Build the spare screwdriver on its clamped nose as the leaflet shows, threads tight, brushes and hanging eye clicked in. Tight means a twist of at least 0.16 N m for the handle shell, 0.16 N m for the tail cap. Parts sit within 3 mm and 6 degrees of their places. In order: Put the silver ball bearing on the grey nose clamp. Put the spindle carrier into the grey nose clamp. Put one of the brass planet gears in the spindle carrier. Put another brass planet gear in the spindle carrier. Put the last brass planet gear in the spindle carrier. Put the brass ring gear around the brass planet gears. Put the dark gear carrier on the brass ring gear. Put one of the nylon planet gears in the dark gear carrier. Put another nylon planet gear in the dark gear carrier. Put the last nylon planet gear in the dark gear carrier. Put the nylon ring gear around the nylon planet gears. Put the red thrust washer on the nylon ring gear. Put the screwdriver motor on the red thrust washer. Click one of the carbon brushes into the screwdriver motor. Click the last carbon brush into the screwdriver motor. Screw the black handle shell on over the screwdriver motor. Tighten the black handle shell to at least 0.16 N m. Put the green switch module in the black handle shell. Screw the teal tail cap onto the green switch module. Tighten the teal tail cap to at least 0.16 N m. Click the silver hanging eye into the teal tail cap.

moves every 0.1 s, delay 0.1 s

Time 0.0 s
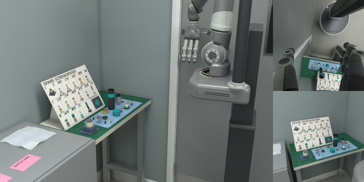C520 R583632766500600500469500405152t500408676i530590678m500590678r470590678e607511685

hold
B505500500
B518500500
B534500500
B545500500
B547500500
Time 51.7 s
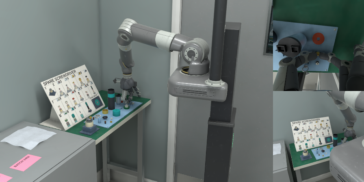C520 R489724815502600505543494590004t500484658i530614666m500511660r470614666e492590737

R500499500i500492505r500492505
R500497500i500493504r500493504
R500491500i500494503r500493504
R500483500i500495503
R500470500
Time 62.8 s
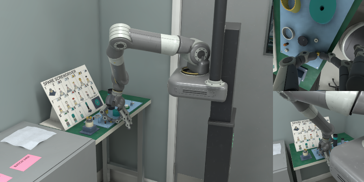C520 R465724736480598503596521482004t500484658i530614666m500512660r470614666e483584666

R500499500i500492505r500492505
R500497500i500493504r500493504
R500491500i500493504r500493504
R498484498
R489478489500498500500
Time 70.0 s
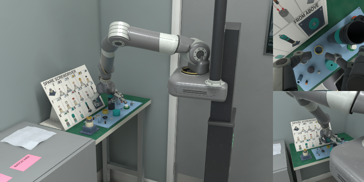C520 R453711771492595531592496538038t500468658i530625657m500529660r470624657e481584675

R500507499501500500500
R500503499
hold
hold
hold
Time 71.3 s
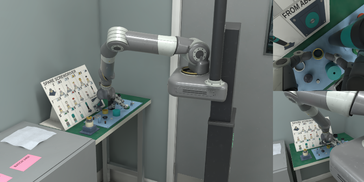C520 R454720772492594533592495538038t500468658i530625657m500529660r470624657e480590677

hold
hold
Rt500505500m500496500
Rm500495500
Rt500505500m500495500
Rt500503500m500495500
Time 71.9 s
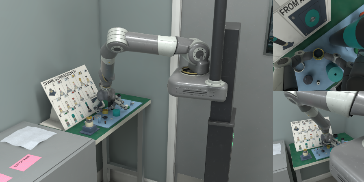C520 R453721771492594533592495538031t500472658i530625657m500526660r470624657e479591677

Rt500499500m500498499
Rt500501499i500497503m500495498r500496503
Ri500494505r500493506
Rt500503499i500493506m500495499r500492506
Ri500494505r500492506
Ri500494505r500492506
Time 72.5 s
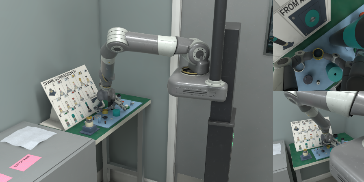C520 R453721771492594533592495538029t500472658i530620661m500524660r470618662e479591677

Rm500495498r500493505
Ri500498501
R500500501e500501499
R500498501e500500499
R500491500e501495498
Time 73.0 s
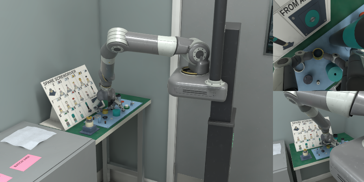C520 R453721772492594533592495538029t500472658i530610669m500524660r470609669e479591677

R500483500t500505498i500505497m500494498r500497501e503488496
R500470500i500504497r500495503e505480494
R500457500i500502499m500493497r500493504e508472490
R499447499t500506498i500497502m500491497r500493504e511467488
R499445496500499500500i500494504r500493504e514466485
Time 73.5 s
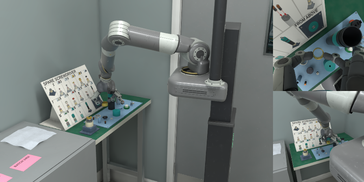C520 R453705771491594533592495538029t500472658i530612667m500524660r470603672e482582674

R495450484500497500500r500494503e516470477
R492460470500496500500e518475470
R488478456500494499500i500496502m500491496r500497501e517484465
R485495447500492499500e516493463
R483504444500491500500i500496502r500498501e516498463
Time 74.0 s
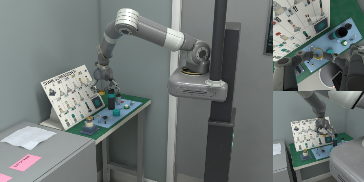C520 R450684759489594532590496544029t500472658i530606671m500524661r470596675e491566661

R484505444500491500500i500496502e516500465
R485505444499491500500i500495502e516501467
R485505444499491500500e517502468
R484506444500491500500i500496502e518503470
R485507447500492500500i500496502
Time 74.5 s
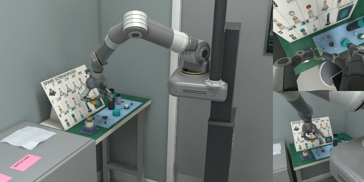C520 R440687725483594529580496560029t500472658i530598675m500524661r470594676e500566641

R489517461500494500500
R494527477
R497526491499499500500
R499518498499499500500
R500510501
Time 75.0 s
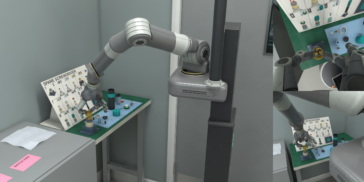C520 R436697710481594528575495566029t500472658i530595676m500524661r470594676e503573632

R501505500
hold
hold
hold
hold
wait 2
